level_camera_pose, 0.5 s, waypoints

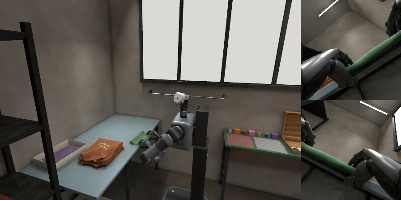R -31 884 1726, -94 34 7, -33 -94 12, 36, tips 17 20 124, 26 73 125, 6 74 125, -15 73 121. L -99 887 1549, -86 34 38, 32 94 -12, 37, tips 17 -21 124, 26 -74 125, 6 -75 125, -15 -74 121. Base. Camera 1680, 0 26 97, 100 1 0
R492721681406534507467406512036t500500500i500500500m500500500r500500500 L475722637414534538532594488037t500500500i500500500m500500500r500500500 B500500500

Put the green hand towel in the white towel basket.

R493719681407536506465407513015t500510500i499488500m500488499r501489500 L476720637415536538534593487018t500492500i498514499m500510500r501511500 B500500501
